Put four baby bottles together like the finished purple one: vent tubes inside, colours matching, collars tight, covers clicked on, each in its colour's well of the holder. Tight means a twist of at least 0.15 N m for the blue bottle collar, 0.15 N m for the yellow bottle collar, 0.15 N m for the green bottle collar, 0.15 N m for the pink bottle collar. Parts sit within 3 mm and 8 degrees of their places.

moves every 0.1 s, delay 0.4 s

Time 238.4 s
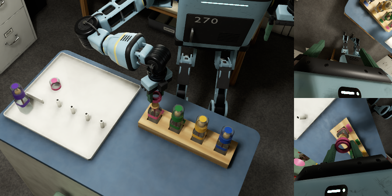C553 R508765449500600500576500565045e444721491 L617708472499600500400499510110e690678472

R499521500
R500517500
R500513500
R500510500
R500508500
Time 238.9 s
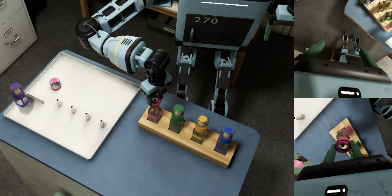C553 R508771449500600500576500565045e444724492 L617708472499600500400499510110e690678472

R500506501
R500502500
hold
hold
R499502500500523500500
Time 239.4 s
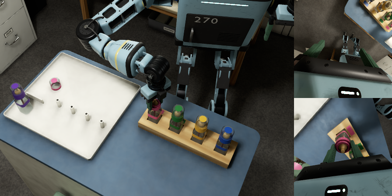C553 R508778449500600500576500565045e444727493 L617708472499600500400499510110e690678472

R499502500500546500500e501503501
R500501500500554500500
R500502500500555500500
R500502501500555500500
R499501501500556500500
R499501501500556500500
